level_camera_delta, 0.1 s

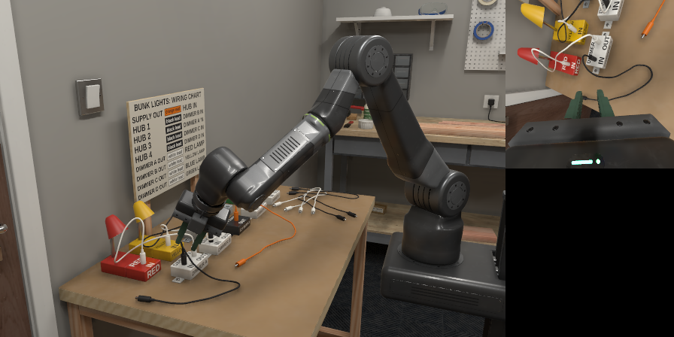R -150 428 923, -41 84 35, 90 44 -2, 27. Base. Camera 567, 0 27 96, 100 1 0

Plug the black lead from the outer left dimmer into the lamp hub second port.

R495507493516478496500 B500500500
